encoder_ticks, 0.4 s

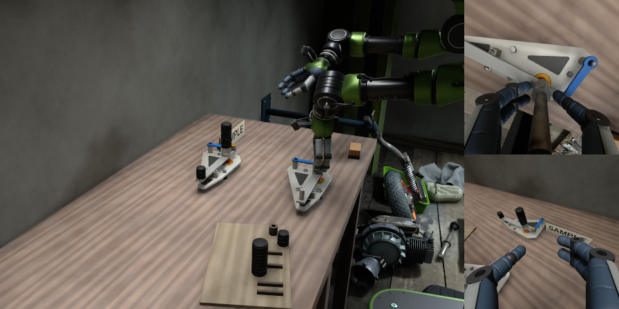R joints 8 -3 90 64 -78 27, 577 -134 212, 75 33 -57, 40 -91 0, 49, tips 0 -34 145, 12 33 146, -12 33 146. L joints -14 -1 80 38 -64 107, 450 62 75, -1 0 -100, 25 -97 -1, 34, tips 0 26 145, 12 -25 147, -12 -25 147. Torso joints 829. Base. Camera 396 1188 596, 24 -88 -41, -97 -26 0
2143,2017,3070,2776,1163,2354,49,0,-34,145,12,33,146,-12,33,146,1883,2042,2964,2485,1317,3265,34,0,26,145,12,-25,147,-12,-25,147,829,0,0,2048

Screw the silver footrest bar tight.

2142,2018,3069,2776,1163,2355,50,0,-34,145,12,33,147,-12,33,146,1806,1986,3022,2180,1581,3889,34,0,26,145,12,-25,147,-12,-26,146,829,0,0,2048
